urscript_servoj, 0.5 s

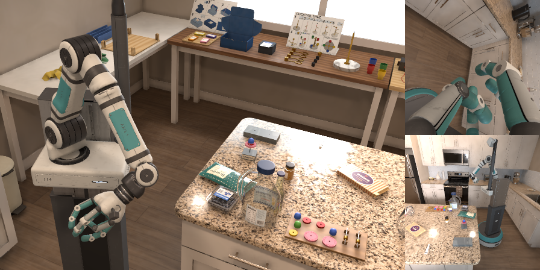R joints -49 18 124 -58 74 -137, 457 146 294, 46 -71 -54, -79 -60 12, 40, tips 0 28 99, 20 -6 147, 18 25 147, -15 20 147, -20 -6 147. Torso joints 845. Base. Camera 1364 477 1204, -85 1 -52, -2 100 4
servoj([-0.8507, 0.3132, 2.1565, -1.0061, 1.2905, -2.3829])
rq_move(191)
set_thumb([0.000, 0.028, 0.099])
set_index([0.020, -0.006, 0.147])
set_middle([0.018, 0.025, 0.147])
set_ring([-0.015, 0.020, 0.147])
set_little([-0.020, -0.006, 0.147])
set_torso([0.845])
set_base([0.000, 0.000, 0.0000])

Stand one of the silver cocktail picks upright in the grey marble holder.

servoj([-0.8510, 0.3140, 2.1560, -1.0057, 1.2909, -2.3827])
rq_move(192)
set_thumb([0.000, 0.028, 0.100])
set_ring([-0.014, 0.020, 0.147])
set_base([0.057, 0.002, 0.1875])
